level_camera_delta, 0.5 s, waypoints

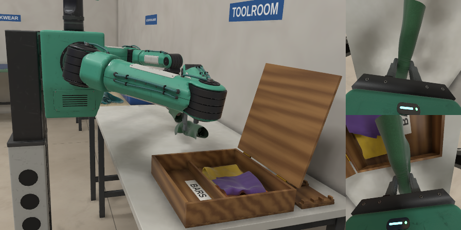R 81 355 1237, 0 100 0, -96 0 -29, 31. L 7 339 1564, 0 100 0, 96 0 29, 31. Base. Camera 1378, 1 24 97, 100 -4 0

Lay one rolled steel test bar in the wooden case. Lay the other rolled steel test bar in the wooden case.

R499497500500500500490 L499497500500500499491 B500476500
